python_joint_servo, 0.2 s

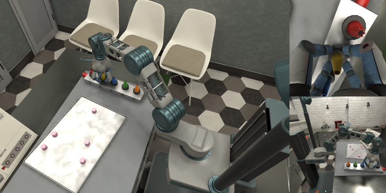R joints 9 19 40 71 0 69 90, 644 -253 67, 0 0 -100, -48 -88 0, 36, tips 0 -28 156, 28 0 157, 0 27 157, -27 0 157. Torso joints 583. Base. Camera 228 496 993, 13 -59 -79, -96 -28 5
arm.servo_j([0.159, 0.335, 0.701, 1.233, 0.001, 1.207, 1.575])
arm.gripper.move(0.036)
arm.move_thumb(0.000, -0.028, 0.156)
arm.move_index(0.028, 0.000, 0.157)
arm.move_middle(0.000, 0.027, 0.157)
arm.move_ring(-0.027, 0.000, 0.157)
torso.move(0.583)
base.move(0.000, 0.000, 0.000)

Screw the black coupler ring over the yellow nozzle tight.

arm.servo_j([0.143, 0.356, 0.706, 1.226, 0.001, 1.210, 1.709])
arm.gripper.move(0.021)
arm.move_thumb(0.000, -0.020, 0.153)
arm.move_index(0.011, 0.000, 0.150)
arm.move_middle(0.000, 0.011, 0.150)
arm.move_ring(-0.011, 0.000, 0.150)
